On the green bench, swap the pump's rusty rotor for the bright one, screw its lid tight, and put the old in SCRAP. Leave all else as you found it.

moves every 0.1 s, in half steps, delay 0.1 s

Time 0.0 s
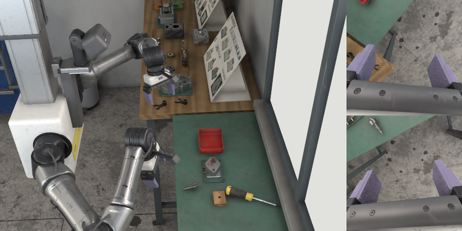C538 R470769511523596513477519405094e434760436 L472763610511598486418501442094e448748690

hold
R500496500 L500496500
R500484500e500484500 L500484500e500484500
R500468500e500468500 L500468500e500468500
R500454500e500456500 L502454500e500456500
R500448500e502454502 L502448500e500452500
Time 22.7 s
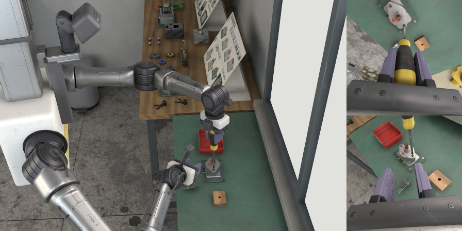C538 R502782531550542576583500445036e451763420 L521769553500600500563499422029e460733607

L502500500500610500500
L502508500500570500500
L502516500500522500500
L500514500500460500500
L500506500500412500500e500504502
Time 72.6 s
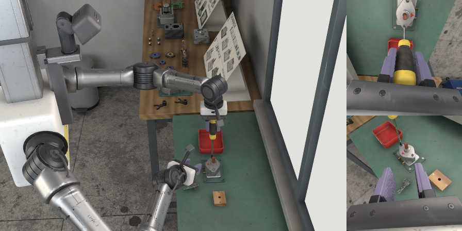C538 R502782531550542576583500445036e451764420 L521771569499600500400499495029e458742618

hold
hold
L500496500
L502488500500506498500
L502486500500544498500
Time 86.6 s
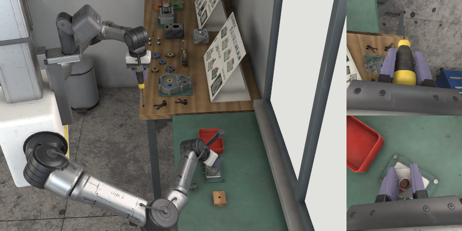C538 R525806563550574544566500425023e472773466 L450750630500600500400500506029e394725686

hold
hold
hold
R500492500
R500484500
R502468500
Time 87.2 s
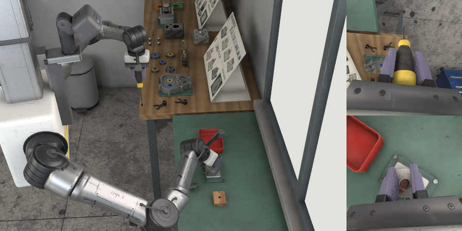C538 R525805563550574544566500425023e472773466 L450750630500600500400500506029e394725686

R502456500
R500448500
R502448498
R511450495
R523460490
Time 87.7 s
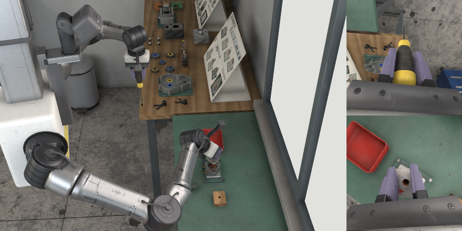C538 R525793563550574544566500425023e475767466 L450750630500600500400500506029e394725686

R544478480
R561502472
R574536465
R576566465
R563584470
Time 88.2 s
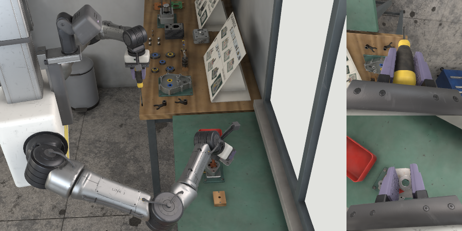C538 R539794556550574544566500425023e476763465 L450750630500600500400500506029e394725686

R546582479
R525562486
R511536495 L500498500500502500500
R502512500
R500506500
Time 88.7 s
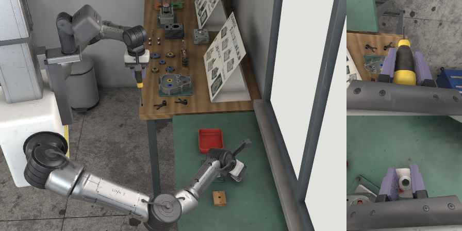C538 R548809552550574544566500425023e475768467 L450750630500600500400500507029e394725686

hold
hold
hold
R500502500
R500508502
R500514502
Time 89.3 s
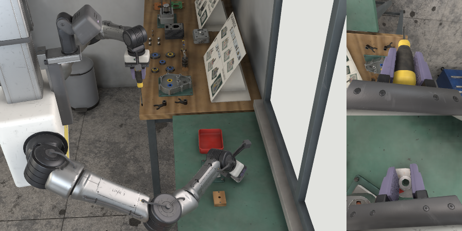C538 R548810552550574544566500425023e474769468 L450750630500600500400500507029e394725686

R500520502502498498500
R500518502
R500516500
R500510502
R500508500500500500513
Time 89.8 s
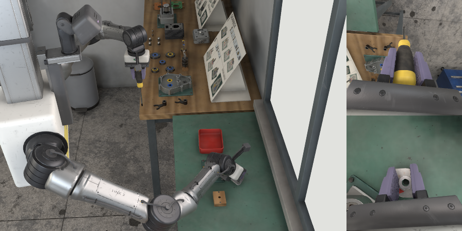C538 R548814553550573545567500425023e474770468 L450750630500600500400500507029e394725686

R500504500
hold
hold
hold
hold
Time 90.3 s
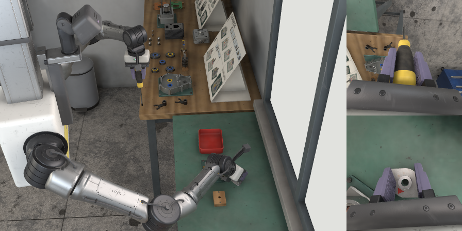C538 R548815553550573545567500425036e474771468 L450750630500600500400500507029e394725686

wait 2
R496490498
R492478495500500500494
R483454492 L500500500
R468434495500498498500
R447418505502496496500e498486464
R430420517505494494500
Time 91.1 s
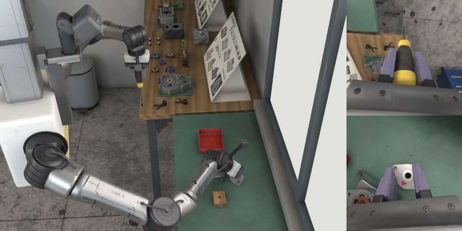C538 R544806552551573546567500426030e474768463 L450750630500600500400500507029e394725686

R419440530507492495500
R418466532507490495500
R431496531507492495500
R451520525504494496500
R476534522504496498500
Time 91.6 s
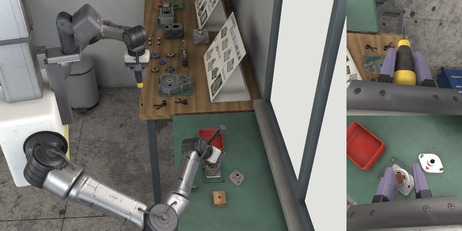C538 R525794558551568552572500430030e472769458 L450750630500600500400500507029e394725686

R498534518
R511536515
R513532513
R509526509
R506516505
